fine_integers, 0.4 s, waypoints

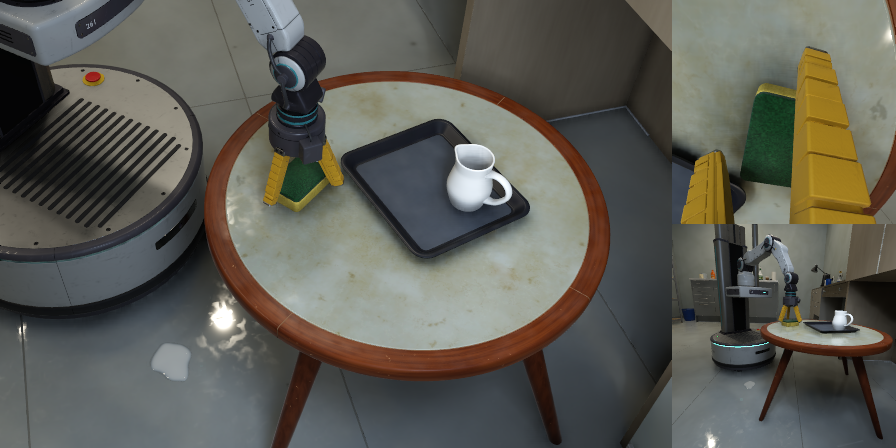R 558 -6 446, -1 0 -100, -92 -38 1, 100. Camera 1043 -841 1438, -29 59 -75, 88 47 3
55764,-635,44585,26037,-17453,-150,10033

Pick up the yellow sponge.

55787,-606,43848,26074,-17477,-119,9136
